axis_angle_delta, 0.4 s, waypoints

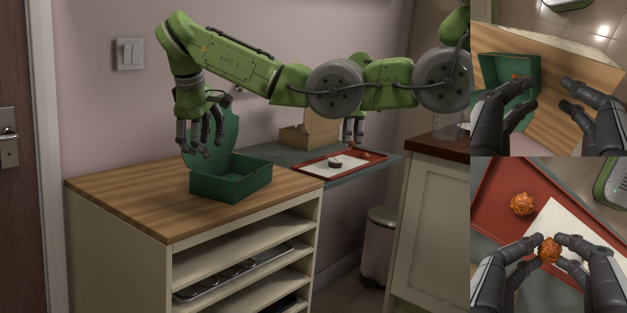R 424 -549 916, 0 0 -100, -37 93 0, 12, tips 19 -13 146, 18 15 146, -18 16 146, -18 -17 146. L 583 164 1040, -2 -38 -93, 6 92 -38, 29, tips 18 23 147, 18 -23 146, -18 -22 146, -18 23 146. Base. Camera 73 1050 1327, 42 -86 -29, -89 -45 5

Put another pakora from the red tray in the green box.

right position: 5.2 13.0 4.1; rotation: -0.52 -0.26 -0.81 7.8; gripper: 0.0; thumb: 0.0 0.6 -0.3; index: 0.0 -1.0 -0.3; middle: 0.0 -1.2 -0.4; ring: 0.0 1.2 -0.4
left position: 0.0 0.0 0.0; gripper: 3.0; thumb: 0.0 0.0 0.0; index: 0.0 0.0 0.0; middle: 0.0 0.0 0.0; ring: 0.0 0.0 0.0
base: 0.0 0.0 0.0
